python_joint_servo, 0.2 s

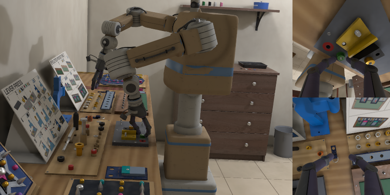R joints 101 40 -112 105 -67 -12 -106, 450 -292 147, 28 -2 -96, -19 -98 -4, 38, tips 0 -28 145, 0 27 146. L joints 71 12 -105 107 -62 -10 -44, 204 47 30, -24 -24 -94, 71 -70 0, 25, tips 0 21 145, 0 -21 146. Torso joints 600. Base. Camera 237 1543 562, -3 -97 -24, -100 1 5
right.servo_j([1.758, 0.698, -1.958, 1.828, -1.162, -0.201, -1.842])
right.gripper.move(0.038)
right.move_thumb(0.000, -0.028, 0.145)
right.move_index(0.000, 0.027, 0.146)
left.servo_j([1.247, 0.203, -1.832, 1.870, -1.087, -0.176, -0.763])
left.gripper.move(0.025)
left.move_thumb(0.000, 0.021, 0.145)
left.move_index(0.000, -0.021, 0.146)
torso.move(0.600)
base.move(0.000, 0.000, 0.000)

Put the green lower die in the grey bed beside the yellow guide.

right.move_index(0.000, 0.028, 0.146)
left.servo_j([1.313, 0.224, -1.799, 1.949, -1.139, -0.142, -0.717])
left.gripper.move(0.027)
left.move_thumb(0.000, 0.022, 0.146)
left.move_index(0.000, -0.021, 0.147)
